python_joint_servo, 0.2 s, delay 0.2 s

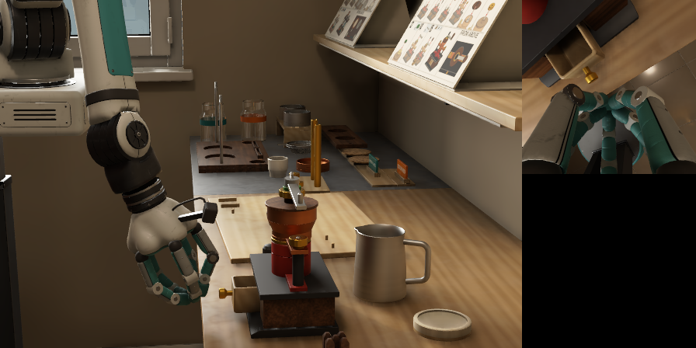R joints 61 43 118 66 22 51, 367 -375 36, 38 4 -93, -92 -9 -38, 10, tips 0 -15 143, 12 -4 142, 7 10 142, -7 10 142, -10 -4 142. Torso joints 761. Base. Camera 471 -1559 488, 0 97 -22, 100 0 -1
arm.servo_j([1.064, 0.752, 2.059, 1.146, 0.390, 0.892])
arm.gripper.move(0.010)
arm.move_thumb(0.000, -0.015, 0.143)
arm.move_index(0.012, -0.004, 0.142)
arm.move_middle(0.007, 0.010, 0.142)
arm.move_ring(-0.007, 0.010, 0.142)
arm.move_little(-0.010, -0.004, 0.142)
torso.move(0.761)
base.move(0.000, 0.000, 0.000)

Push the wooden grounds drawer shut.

arm.servo_j([1.010, 0.776, 2.024, 1.146, 0.371, 0.945])
arm.gripper.move(0.023)
arm.move_thumb(0.000, -0.020, 0.147)
arm.move_index(0.019, -0.006, 0.147)
arm.move_middle(0.012, 0.016, 0.147)
arm.move_ring(-0.012, 0.016, 0.147)
arm.move_little(-0.019, -0.006, 0.147)
